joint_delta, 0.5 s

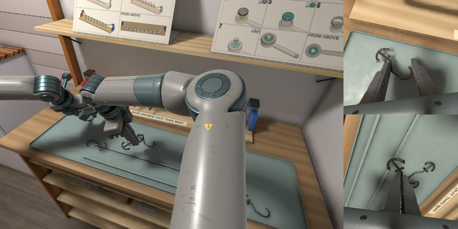R joints 109 1 -107 89 -86 86 -22, 620 45 80, 24 -23 -94, 94 32 16, 3. L joints 105 52 -110 108 -114 65 -96, 716 323 61, 53 4 -85, 31 -94 14, 45. Torso joints 613. Base. Camera 196 -205 599, 75 20 -63, 28 -96 3

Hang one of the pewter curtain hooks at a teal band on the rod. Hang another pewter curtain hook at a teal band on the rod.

R479535508385588517790497 L409438645363763296553490 T501 B500500500
